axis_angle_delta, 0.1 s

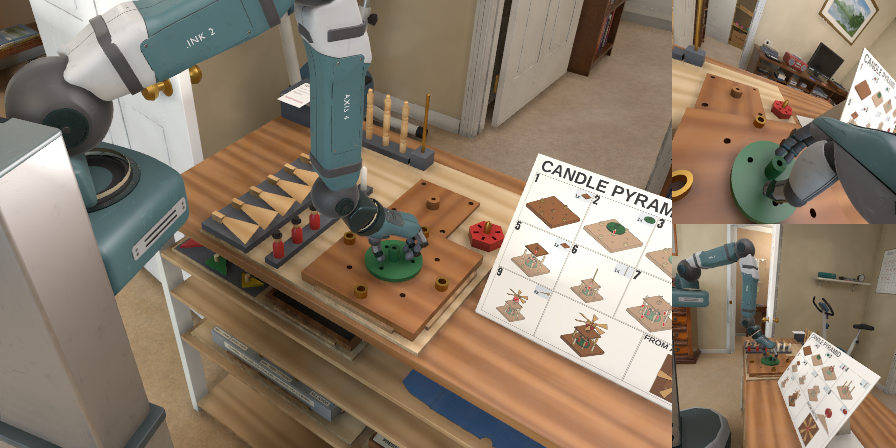R 432 -308 62, 19 7 -98, 56 -83 5, 38, tips 16 20 125, 24 73 126, 6 73 126. Base. Camera -418 -545 843, 72 30 -63, 38 -92 -1

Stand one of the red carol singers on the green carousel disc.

position: 0.0 0.0 0.4; rotation: -0.60 0.50 -0.62 0.1; gripper: 3.5; thumb: 0.0 0.3 -0.1; index: -0.1 -0.3 -0.1; middle: 0.0 -0.2 -0.1
base: 0.0 0.0 0.0
